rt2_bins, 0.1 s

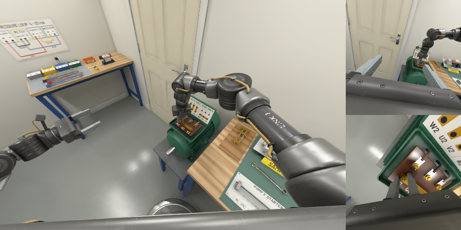R 617 -75 71, -1 0 -100, 12 -99 0, 21. L 490 348 263, 71 -71 -7, -70 -71 4, 110. Camera 129 -3 658, 68 -3 -74, -4 -100 0

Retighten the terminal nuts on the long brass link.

0 128 128 134 128 128 128 192 128 128 128 128 128 128 0
